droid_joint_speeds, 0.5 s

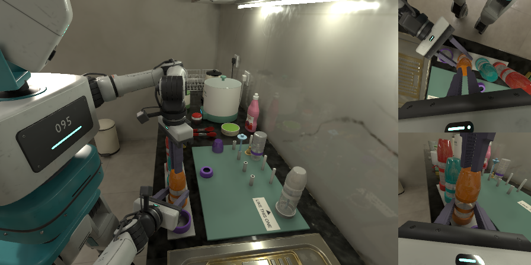R joints 87 26 -127 115 -49 -20 -54, 378 120 57, 21 91 -37, 97 -23 -1, 53. L joints 98 37 -84 116 -80 97 -59, 377 121 168, 0 0 -100, -64 76 0, 14. Torso joints 385. Base. Camera 498 -359 589, -9 86 -51, 99 12 3

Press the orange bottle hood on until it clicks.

[0.00, 0.00, 0.01, -0.01, -0.01, 0.01, 0.01, 0.66, -0.05, 0.00, -0.03, 0.00, -0.06, -0.04, -0.01, 0.89, -0.001, 0.000, 0.000, 0.000]
